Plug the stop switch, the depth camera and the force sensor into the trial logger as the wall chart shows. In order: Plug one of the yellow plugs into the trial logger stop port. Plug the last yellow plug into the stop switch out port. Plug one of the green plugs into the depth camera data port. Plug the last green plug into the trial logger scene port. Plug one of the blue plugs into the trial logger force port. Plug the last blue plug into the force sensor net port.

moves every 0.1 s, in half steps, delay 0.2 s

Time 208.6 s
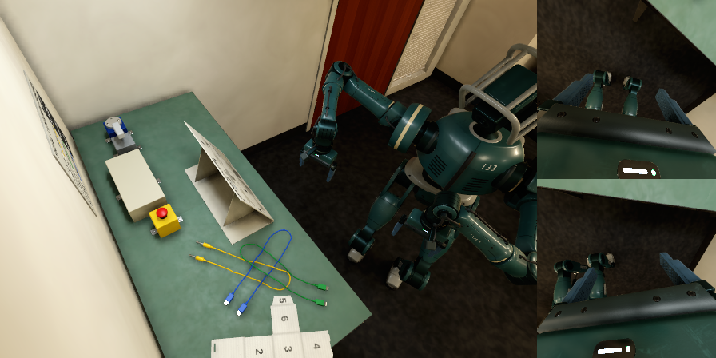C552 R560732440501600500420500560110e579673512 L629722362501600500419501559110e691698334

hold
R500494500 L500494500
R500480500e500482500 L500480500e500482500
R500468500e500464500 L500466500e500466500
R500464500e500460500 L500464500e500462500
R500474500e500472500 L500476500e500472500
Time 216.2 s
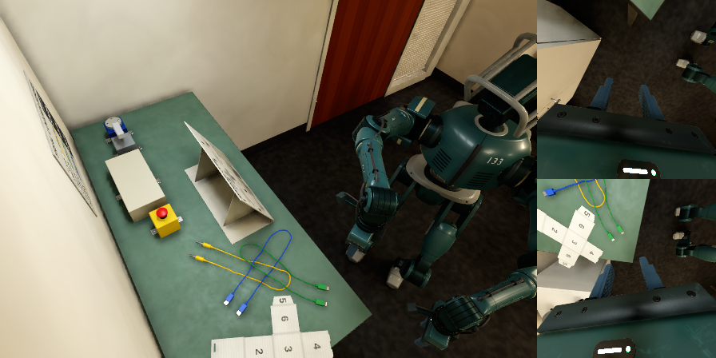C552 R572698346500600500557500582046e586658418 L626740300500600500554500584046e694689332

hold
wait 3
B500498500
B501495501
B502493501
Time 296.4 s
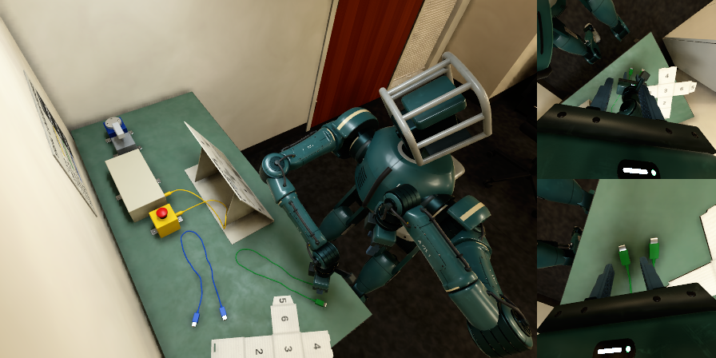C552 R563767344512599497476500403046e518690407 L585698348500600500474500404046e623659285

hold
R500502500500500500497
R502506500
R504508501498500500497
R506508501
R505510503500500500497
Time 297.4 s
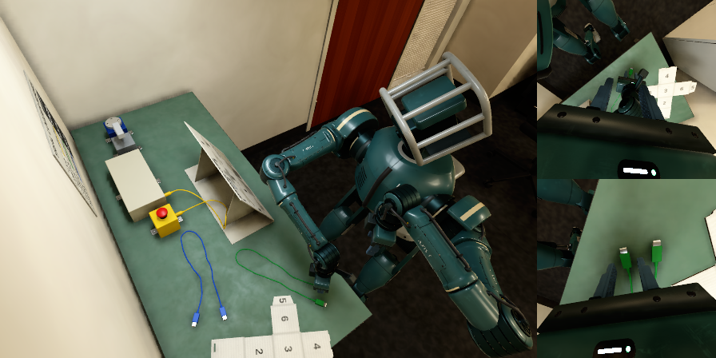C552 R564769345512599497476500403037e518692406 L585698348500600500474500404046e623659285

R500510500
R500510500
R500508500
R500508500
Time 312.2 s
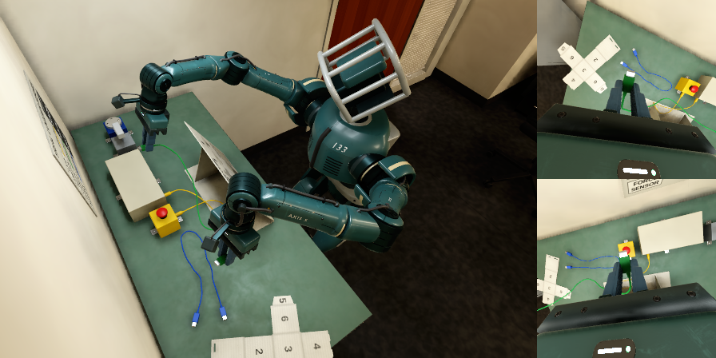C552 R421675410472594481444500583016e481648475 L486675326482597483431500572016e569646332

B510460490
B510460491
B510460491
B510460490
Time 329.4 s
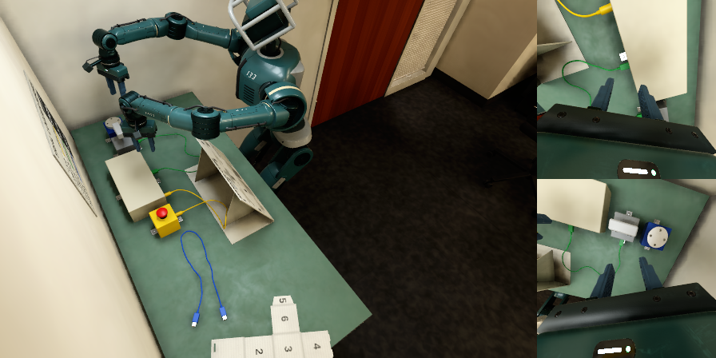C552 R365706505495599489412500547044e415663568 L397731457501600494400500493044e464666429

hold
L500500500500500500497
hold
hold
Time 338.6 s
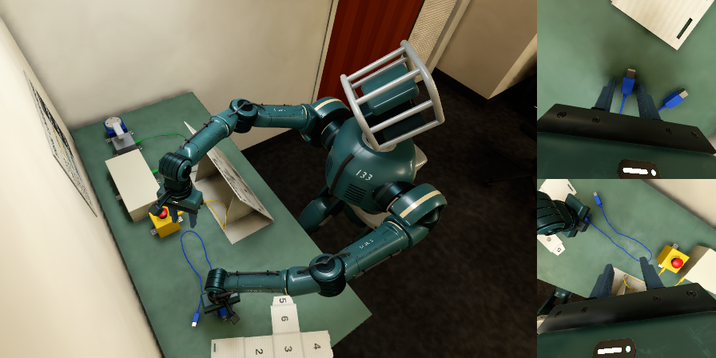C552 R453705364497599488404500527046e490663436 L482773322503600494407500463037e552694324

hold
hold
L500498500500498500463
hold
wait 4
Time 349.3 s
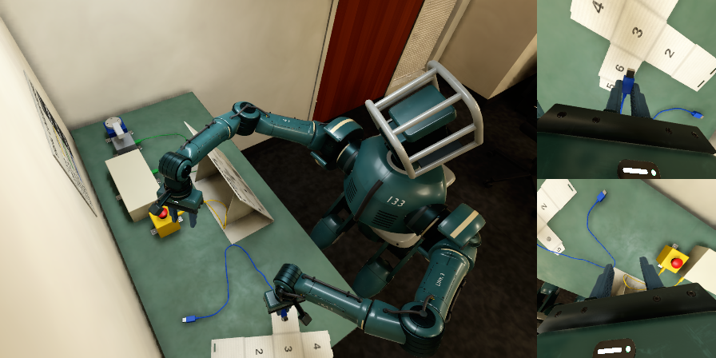C552 R453705364497599488404501527046e492664434 L528749316503600493406500465016e591673288

L479498490500502500500 B488501502
L475498489 B487501503
L473500490 B487502503
L475500487 B487502503
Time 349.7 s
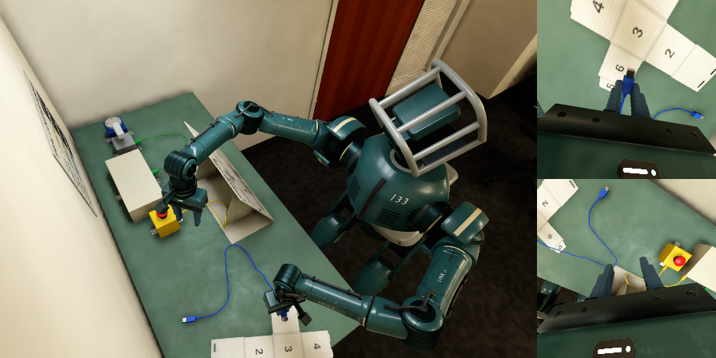C552 R456705365497599488404501527046e495664436 L528749316503600493406500465016e593674292

L479500488 B488501502
L482500492498502502500 B489501502
L484500493 B492501502
L491500496 B496500501
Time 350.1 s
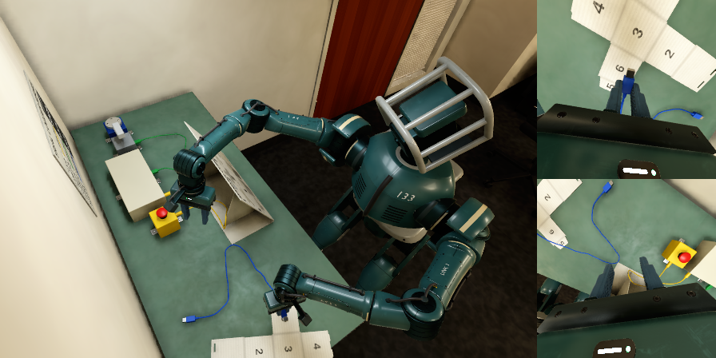C552 R462705367497599488403500526046e500664438 L528749316503600493407500464016e595676297

hold
L495502505 B500501501
L492500510500502500500 B501503503
L491500514 B501504505
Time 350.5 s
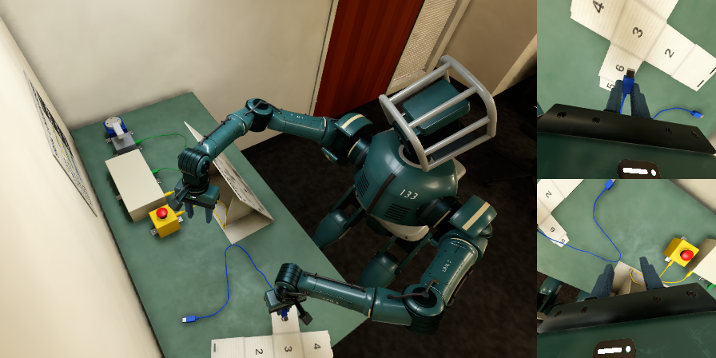C552 R463705368497599488403501525046e502664439 L528749317502600493407499465016e596676299

L488500519502502500500 B502505507
L485500524502504500500 B502506509
L482500527500506500500 B503507510
L480500529e475498526 B503508511
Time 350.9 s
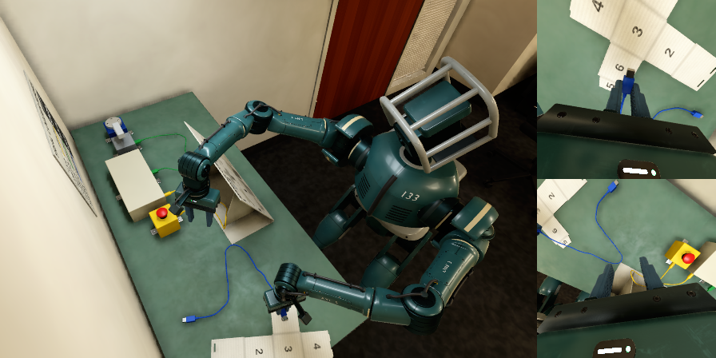C552 R465705364498599488403501524046e502664436 L528749317502600493407500464016e596677299

L479500535500504500500 B503509512
L477500536500506500500 B503509512
L478500538500506500500 B503510513
L476500538500506500500 B503510513
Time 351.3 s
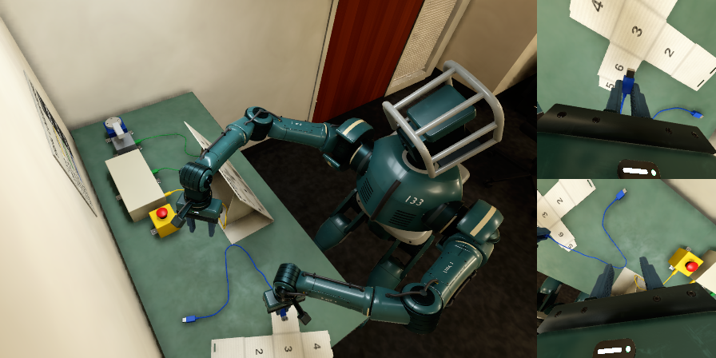C552 R467705357498599488402501521046e502664428 L528749317503600493407500464016e596677300

L476500538500506500500 B504510513
L477500536500506500500 B504509513
L479500534 B503509513
L481500533500504500500 B503508512
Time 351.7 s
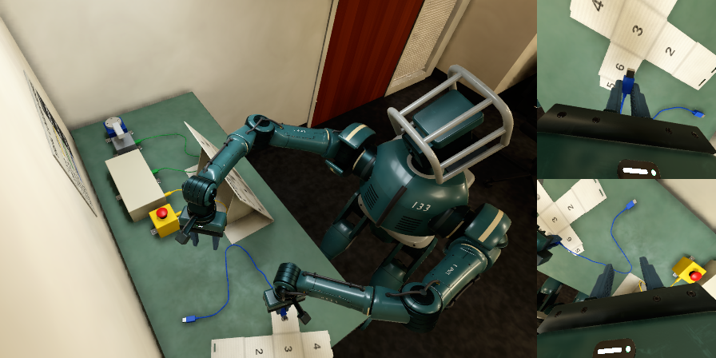C552 R471705345498599488401501517046e503664419 L528749317503600493406500465016e597679301

L482500529500504502500 B503508510
L483500524500504500500 B502507509
L486500522500504500500e486494522 B502506507
L489498517e489494517 B501504506
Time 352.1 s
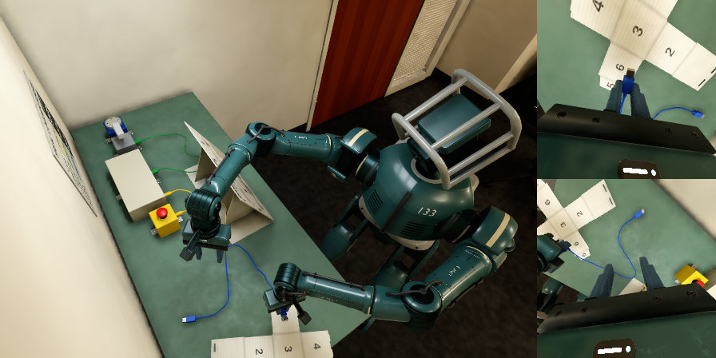C552 R474705337499599488401500514046e504664411 L528749317503600493406500465016e597680302

L492498512 B501503504
L497502507
hold
hold
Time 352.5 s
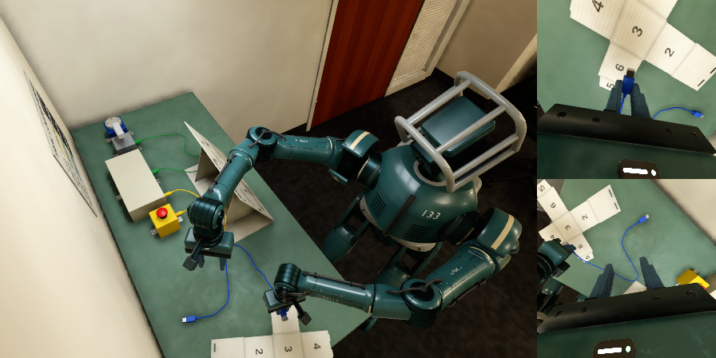C552 R477705332499599488401501512046e505664407 L528749317503600493406500465016e598680303

hold
hold
hold
hold
hold
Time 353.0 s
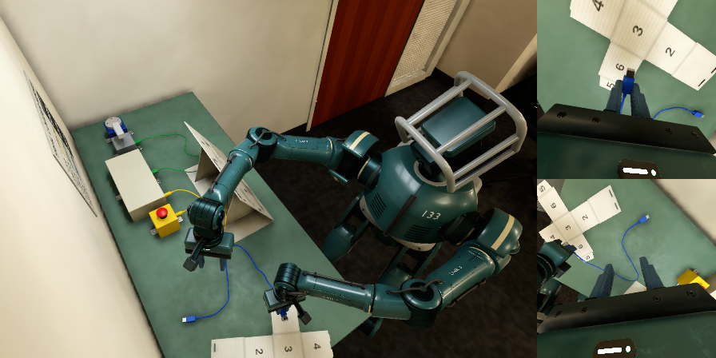C552 R477705332499599488401501512046e505664407 L528749317503600493406500465016e598680303

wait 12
R492522494498510500500
R484544485498520500500
R475568479496534501500
R471580474492546502500
R469584474493552504500
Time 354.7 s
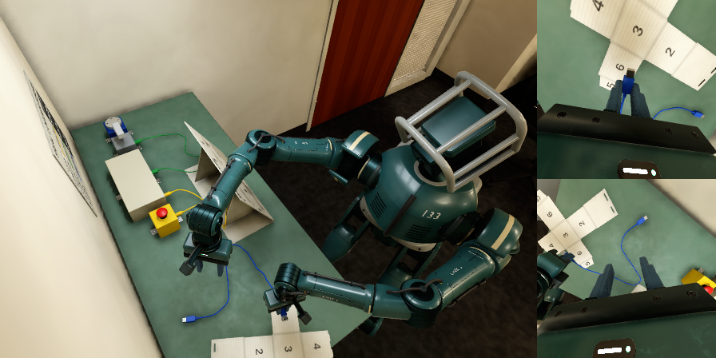C552 R475711329498599487402501522046e504666406 L528749317503600493406500465016e598680303

R468582475493556504500e500526482
R470578476493556504500
R472576476493556506500
R470578478494556508500
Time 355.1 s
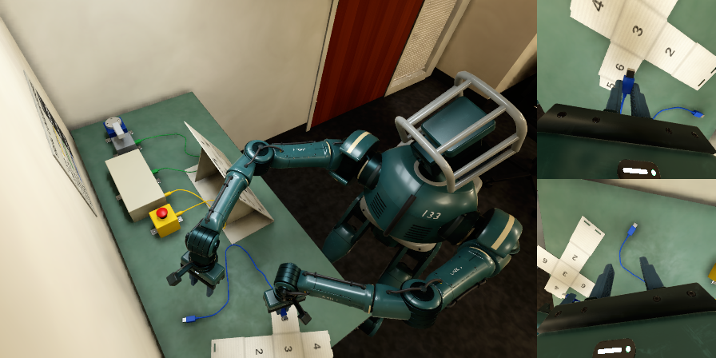C552 R469728325490598484416500554046e504673403 L528749317503600493406500465016e598680303

R470580478495556507500
R470584478495556507500
R473584480495550507500
R476580485497542507500
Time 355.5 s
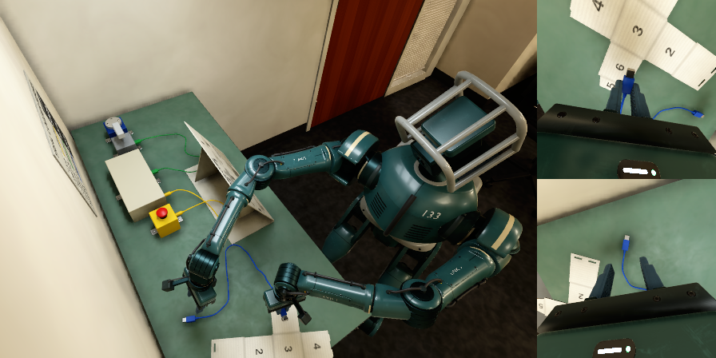C552 R462747319478597487450500586046e505681395 L528749317503600493406500465016e598680303

R483570489499532504500
R490556494499516504500
R497540497
R500520500500500500500
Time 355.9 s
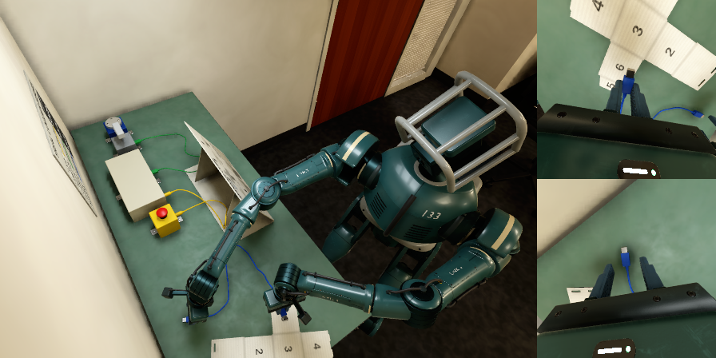C552 R457763316472596493476500597046e510691384 L528749317503600493406500465016e598680303

hold
R500500500
hold
hold
R500502500499502504496e496488501
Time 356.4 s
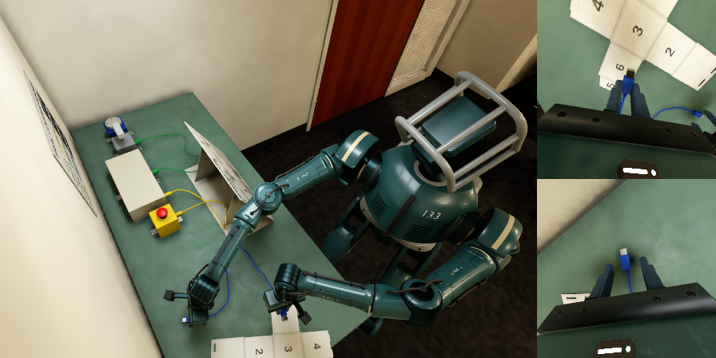C552 R457767316471595493476500597046e512695381 L528749317503600493406500465016e598680303

R500504498498504509500e495488505
R500506498497504513495
R502508498497504513500
R502508498498504511500
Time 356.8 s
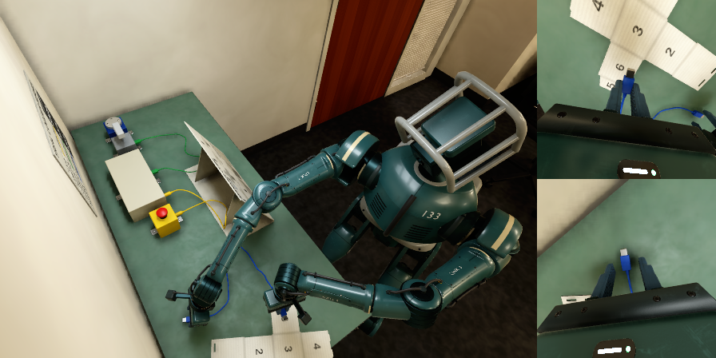C552 R457768316467594492478500598038e512694382 L528749317503600493406500465016e598680303

R500508498499502506500
R500510498
R500512500
R500510500
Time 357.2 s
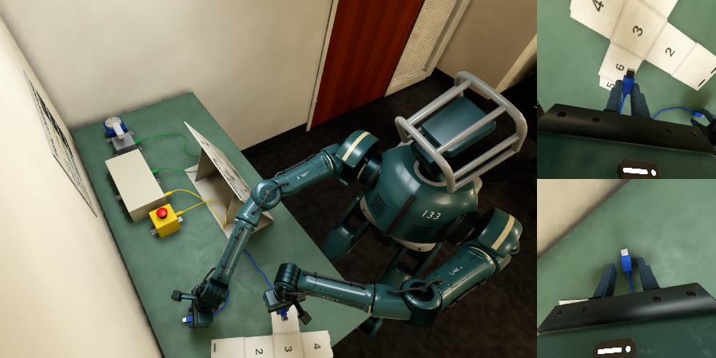C552 R457770315460591492480500598037e511693383 L528749317503600493406500465016e598680303

R500510500
R500510500
R500508500
R500506500
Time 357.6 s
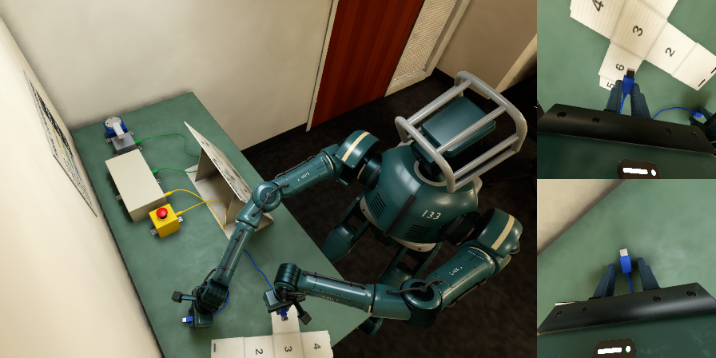C552 R457772315460591492480500598037e511695383 L528749317503600493406500465016e598680303

R500508500
R500500500
hold
hold
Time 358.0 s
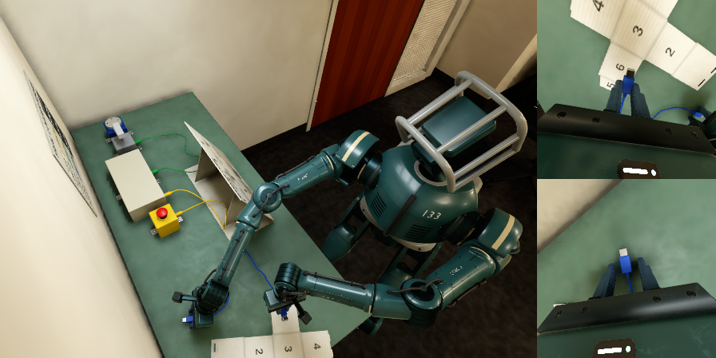C552 R457773315460591492480500598037e512696382 L528749317502600493406500465016e598680303

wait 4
R500498500500500500463
hold
hold
hold
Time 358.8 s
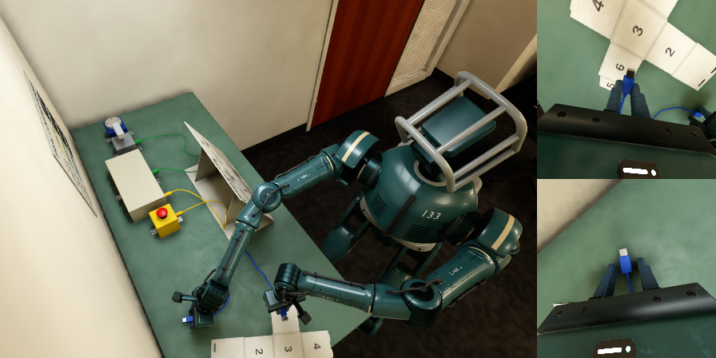C552 R457773316460591492480500598033e512695382 L528749317503600493406500465016e598680303

hold
hold
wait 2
R504478501 L500478498
R507450505 L500450498
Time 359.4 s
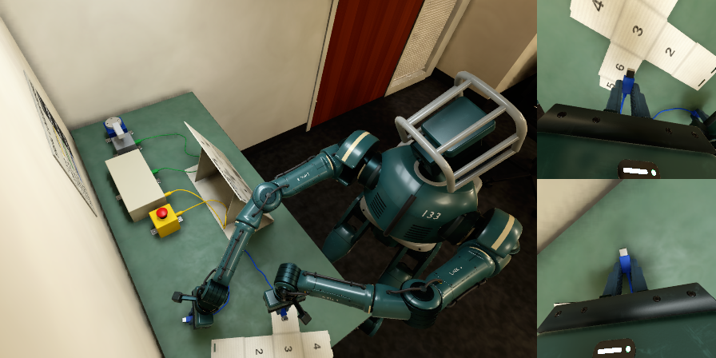C552 R457772316460591492480500598016e511695383 L528749317503600493406500465016e598680303

R510420508 L501420496
R515400511 L501402494
R515384513e484428539 L501388494e506442509
R514380515500498498500e490428535 L501382494e506440515
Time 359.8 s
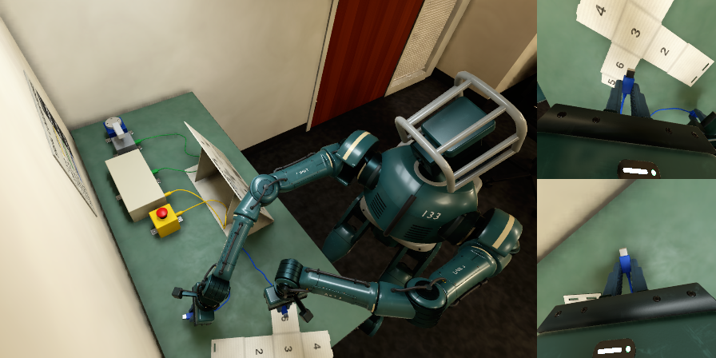C552 R459763316460591492480500598016e509689387 L528739316502600493406500465016e599675303

R510378518501496496500e494436534 L499380494e505446521
R509380521501496496500e497444531 L500382492e502450526
R508378519501496496500e502446528 L508384482500498500500e505450523
R510380518501496496500e507448521 L520392471e515454511
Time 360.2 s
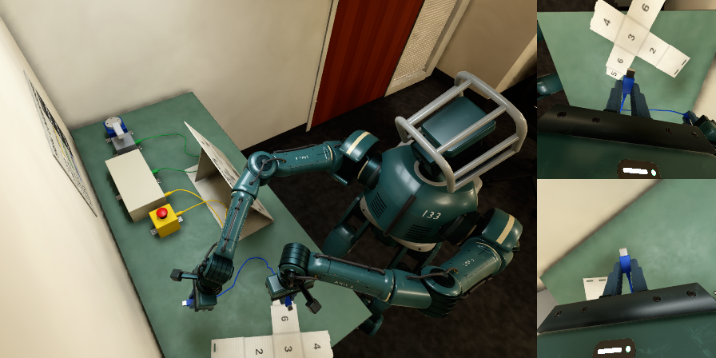C552 R462738320461592491478500598016e506674395 L528714315502600493406500465016e600663306

R512382516501494496500e509450514 L540408450498498498500e530458487
R515380513501494496500e512452508 L556424432e545462463
R531386499503492495500e519454492 L568448419498498498500e559470443
R549396481503490495500e525454476 L574466411498498498500e568478437
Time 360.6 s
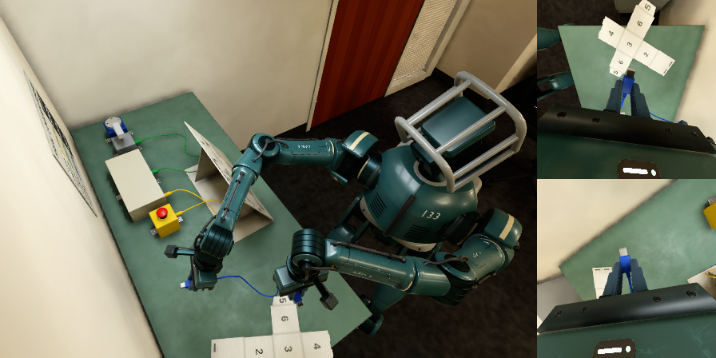C552 R464711323464593490475501597016e507663400 L532691309502600493407500464016e604653307

R566414458503488495500e532460460 L577476408498496498500e570484439
R579434441501488496500e537468446 L578478410497498497500e570490447
R587452431502486498500e541476437 L578480410497498497500e567492454
R590462426502486498500e546480434 L577478408496498499500e567494460
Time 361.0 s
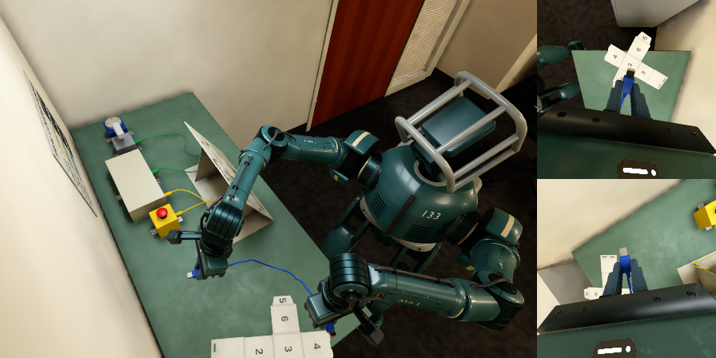C552 R473689320469594489468500595016e512653396 L548682290503600491407499462016e618647294

R588468427501486496500e552486431 L574478413496498499500e562494467
R583470432501488496500e556488432 L568480421498498498500e555486481
R571476443501490496500 L560484431498498498500e546484487
R559480454502492498500 L550486441498498498500
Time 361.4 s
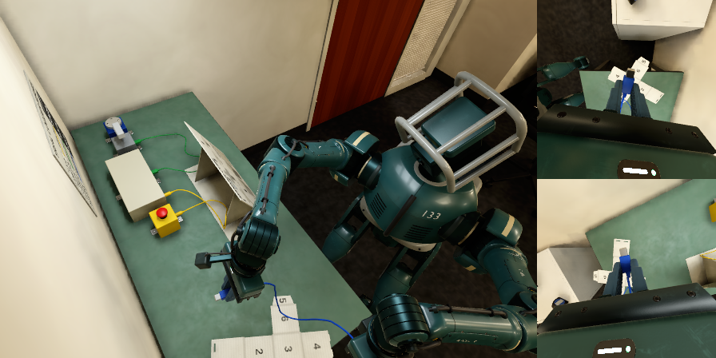C552 R492679304472595487459500591016e522649382 L564677271504599489408500461016e633646285

R543484463502492498500 L537490457498498498500
R529490475 L524492470
R513496487500498500500 L513496485
R503498497
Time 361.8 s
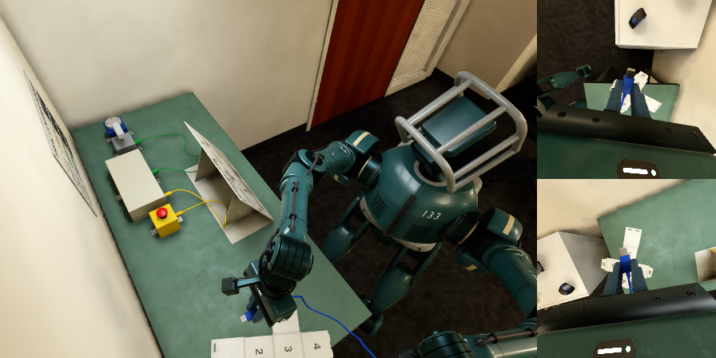C552 R505675294475596487453500588016e534648370 L575675259505599488408500460016e641644283

hold
hold
R500500500
hold
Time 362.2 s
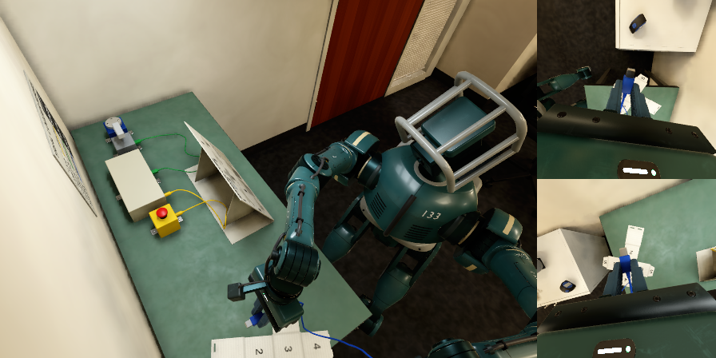C552 R507674292475596487452500588016e536648368 L577674256506599487409500459016e642644282

hold
hold
hold
B500498500
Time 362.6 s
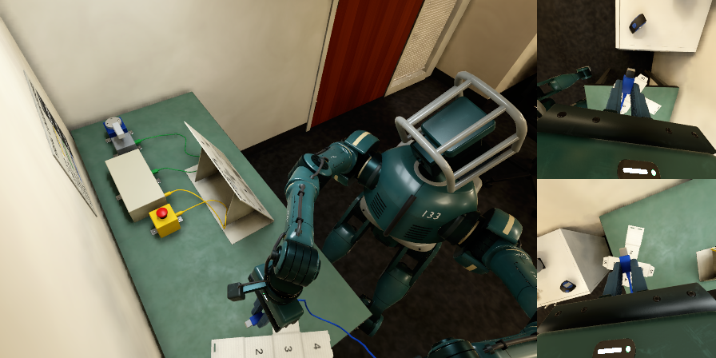C552 R507674292475596487452500588016e536648368 L577674256506599487409500459016e642644282

B500496499
B500494499
B499491499
B499488498
